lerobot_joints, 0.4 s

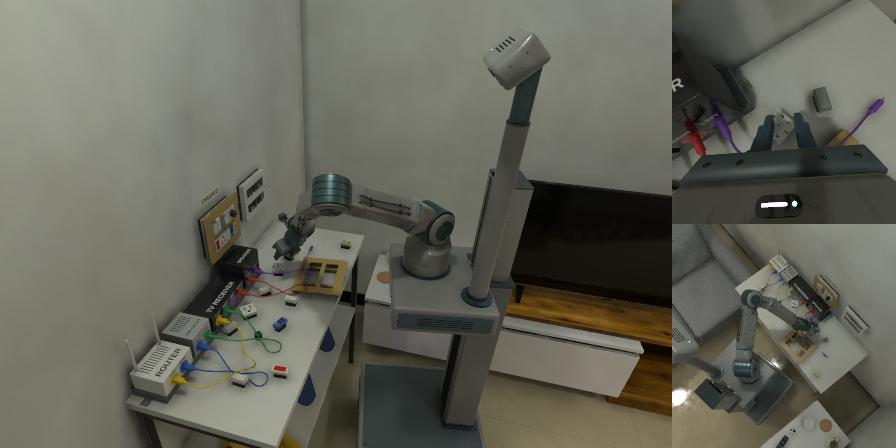R joints -36 61 -54 122 -48 -23 102, 572 -136 78, 46 -37 -81, -63 -77 0, 28. Torso joints 578. Camera 262 1116 961, 7 -86 -51, -100 -9 1
{"j1.pos": -36.4, "j2.pos": 60.5, "j3.pos": -54.0, "j4.pos": 122.3, "j5.pos": -48.0, "j6.pos": -23.1, "j7.pos": 102.2, "grip.pos": 26, "t1.pos": 578.4}

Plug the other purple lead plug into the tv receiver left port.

{"j1.pos": -26.4, "j2.pos": 54.6, "j3.pos": -45.6, "j4.pos": 120.7, "j5.pos": -51.3, "j6.pos": -8.5, "j7.pos": 111.9, "grip.pos": 29, "t1.pos": 578.9}
